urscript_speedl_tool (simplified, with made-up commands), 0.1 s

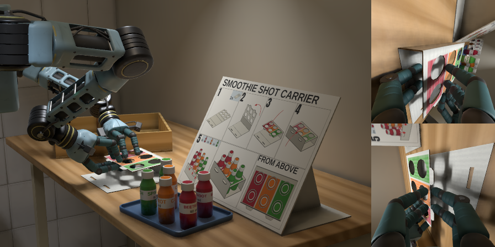R -203 423 1508, 69 59 41, -51 81 -30, 4, tips 19 -16 129, 19 4 130, -19 5 128, -19 -17 129. L -169 436 1589, 41 60 -69, 30 -80 -52, 42, tips 18 30 131, 19 -28 130, -19 -28 130, -19 30 131. Base. Camera 471, -1 21 98, 100 3 0

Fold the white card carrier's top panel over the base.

right: speedl(in_tool([-0.006, 0.116, -0.087, -0.43, -0.04, -0.03]), a=5)
right: rq_move(229)
right: set_thumb([0.000, -0.017, 0.005])
right: set_index([0.000, 0.079, 0.010])
right: set_middle([0.000, 0.067, 0.011])
right: set_ring([0.000, -0.009, 0.005])
left: speedl(in_tool([0.000, 0.000, 0.000, 0.00, 0.00, 0.00]), a=5)
left: rq_move(130)
left: set_thumb([0.000, 0.000, 0.000])
left: set_index([0.000, -0.012, -0.001])
left: set_middle([0.000, -0.010, -0.001])
left: set_ring([0.000, 0.000, 0.000])
set_base([0.000, 0.000, 0.00])
